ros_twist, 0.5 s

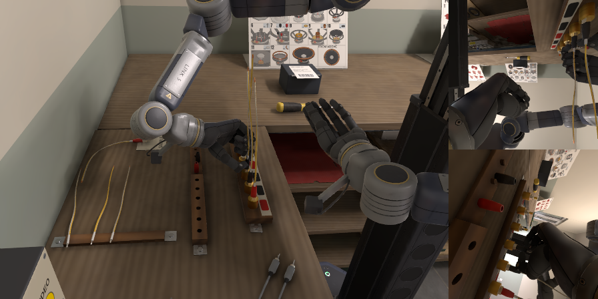R 305 -34 60, -72 47 -50, -55 -84 0, 7, tips 17 32 107, 18 63 108, 6 43 74, -10 40 66, -22 39 60. L 202 -12 196, 34 -82 46, 48 57 66, 0, tips 15 -41 123, 22 -51 126, 4 -50 125, -12 -51 122, -27 -53 109. Base. Camera 466 542 493, -14 -82 -56, -99 15 3

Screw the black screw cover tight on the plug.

right_twist: {linear: {x: 0.000, y: 0.000, z: 0.000}, angular: {x: 0.00, y: 0.00, z: 0.00}}
right_gripper: {position: 0.000}
right_thumb: {thumb_x: 0.000, thumb_y: 0.008, thumb_z: -0.004}
right_index: {index_x: 0.003, index_y: -0.018, index_z: -0.004}
right_middle: {middle_x: 0.000, middle_y: 0.000, middle_z: -0.002}
right_ring: {ring_x: 0.000, ring_y: 0.000, ring_z: 0.000}
right_little: {little_x: 0.000, little_y: 0.000, little_z: 0.000}
left_twist: {linear: {x: 0.000, y: 0.000, z: 0.000}, angular: {x: 0.00, y: 0.00, z: 0.00}}
left_gripper: {position: 0.000}
left_thumb: {thumb_x: 0.000, thumb_y: 0.000, thumb_z: 0.000}
left_index: {index_x: 0.000, index_y: 0.000, index_z: 0.000}
left_middle: {middle_x: 0.000, middle_y: 0.000, middle_z: 0.000}
left_ring: {ring_x: 0.000, ring_y: 0.000, ring_z: 0.000}
left_little: {little_x: 0.000, little_y: 0.000, little_z: 0.000}
cmd_vel: {linear: {x: 0.000, y: 0.000}, angular: {z: 0.000}}
